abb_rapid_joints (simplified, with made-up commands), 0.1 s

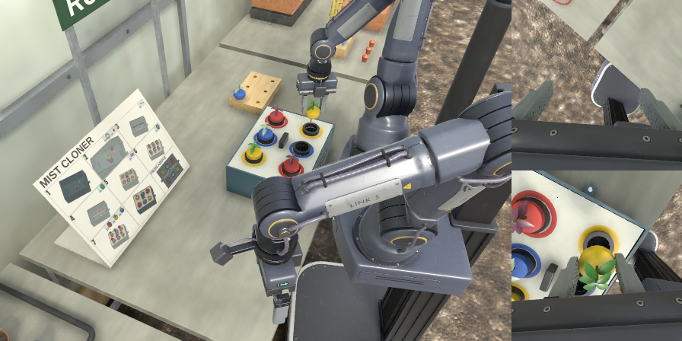R joints 69 -3 51 139 -28 40 78, 254 -294 194, 0 -1 -100, -96 -27 0, 45. L joints 4 -4 -19 106 -21 71 4, 319 402 325, 0 0 -100, 35 -94 0, 110. Torso joints 583. Base. Camera 312 792 1025, 7 -69 -72, -99 -13 3
T_ROB_R: MoveAbsJ [68.9,-2.8,51.2,138.9,-27.8,39.7,77.9], v10, fine, tool0;
T_ROB_R: g_MoveTo 44.7;
T_ROB_L: MoveAbsJ [3.6,-4.1,-18.8,106.4,-21.0,70.6,3.7], v10, fine, tool0;
T_ROB_L: g_MoveTo 110.0;
Set_torso [583.0];
Set_base [0.0,0.0,0.0];

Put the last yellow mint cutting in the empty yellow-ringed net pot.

T_ROB_R: MoveAbsJ [68.7,-0.5,52.0,140.8,-31.9,37.7,84.3], v150, fine, tool0;
T_ROB_R: g_MoveTo 41.9;
T_ROB_L: MoveAbsJ [3.6,-4.1,-18.9,106.3,-20.9,70.6,3.6], v20, fine, tool0;
Set_base [0.1,0.0,0.0];
